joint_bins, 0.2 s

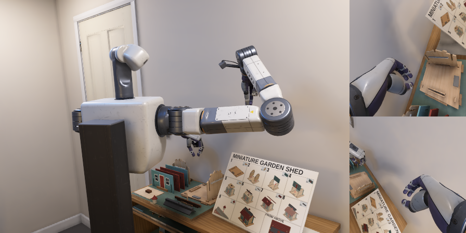R joints 84 96 -38 121 99 -96 27, 364 -424 509, 0 0 -100, 100 0 0, 14, tips 15 32 124, 23 61 126, 6 61 125, -10 40 66, -21 39 59. L joints 85 17 -97 92 75 -41 13, 528 -113 217, 4 -7 -100, -38 92 -8, 10, tips 14 -34 125, 23 -60 126, 6 -60 125, -10 -40 66, -22 -39 59. Torso joints 841. Base. Camera -943 -630 668, 91 39 -15, 38 -92 -7

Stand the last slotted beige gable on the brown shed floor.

128 127 128 128 128 127 128 38 128 128 128 128 128 128 128 128 128 128 128 128 128 128 128 127 144 129 135 95 114 184 27 128 128 128 128 128 128 128 128 128 128 128 128 128 128 128 128 128 128 128
